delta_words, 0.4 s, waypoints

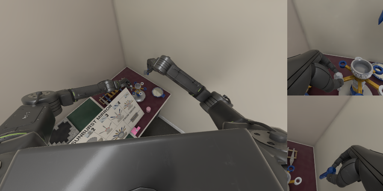R 36 470 454, -10 98 18, -25 -20 95, 7, tips 14 26 104, 14 53 105, 5 38 53, -9 36 47, -18 35 43. L -103 626 431, 58 82 1, -1 2 -100, 7, tips 13 -25 104, 13 -52 105, 5 -38 52, -9 -35 47, -18 -35 43. Base. Head -5 61. Camera 782, 0 88 48, 100 0 0

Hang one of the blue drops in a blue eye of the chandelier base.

R right 0 close 7t501511497i501490497m500500501r500499500l501499501 L down 8 tipaway 0 close 7t500492498i501509497m500500500r500500500l500500500 B500500500
